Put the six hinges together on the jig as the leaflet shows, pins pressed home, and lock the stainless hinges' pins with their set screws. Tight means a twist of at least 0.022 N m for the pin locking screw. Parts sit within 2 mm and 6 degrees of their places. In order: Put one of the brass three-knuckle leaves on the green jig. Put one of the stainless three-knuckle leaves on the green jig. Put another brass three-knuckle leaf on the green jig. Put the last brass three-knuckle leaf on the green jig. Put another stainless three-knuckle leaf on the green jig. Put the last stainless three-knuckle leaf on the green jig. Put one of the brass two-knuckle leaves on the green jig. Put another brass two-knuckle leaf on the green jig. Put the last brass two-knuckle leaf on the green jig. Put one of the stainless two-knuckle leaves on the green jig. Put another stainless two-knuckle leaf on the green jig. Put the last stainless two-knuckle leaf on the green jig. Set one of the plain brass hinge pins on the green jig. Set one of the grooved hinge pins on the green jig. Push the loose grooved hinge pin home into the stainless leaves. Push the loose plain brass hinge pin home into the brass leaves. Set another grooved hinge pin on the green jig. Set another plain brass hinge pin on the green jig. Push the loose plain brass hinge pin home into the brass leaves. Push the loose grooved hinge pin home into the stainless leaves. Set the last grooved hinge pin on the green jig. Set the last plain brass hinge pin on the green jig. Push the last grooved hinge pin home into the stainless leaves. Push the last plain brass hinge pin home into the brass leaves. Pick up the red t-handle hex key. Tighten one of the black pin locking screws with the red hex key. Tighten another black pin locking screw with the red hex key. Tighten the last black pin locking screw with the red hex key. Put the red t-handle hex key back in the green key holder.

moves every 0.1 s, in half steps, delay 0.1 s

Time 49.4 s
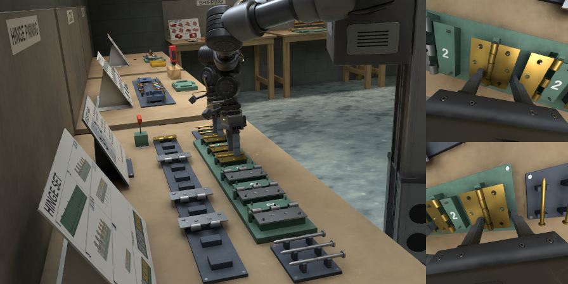C518 R499622643504598482477518596059e534514685 L511622590504598482477518596059e508520552

hold
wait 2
R500482500 L500482500
R500464500 L500464500
R498454499 L500454500
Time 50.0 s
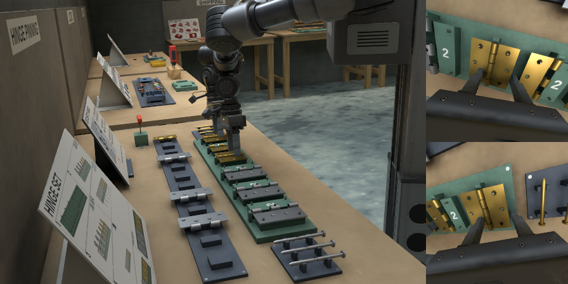C518 R499621643504598482477518596059e534513685 L511621590504598482477518596059e507519552

R503458499 L501458498
R500472500 L501472498
R500488500
L500498500
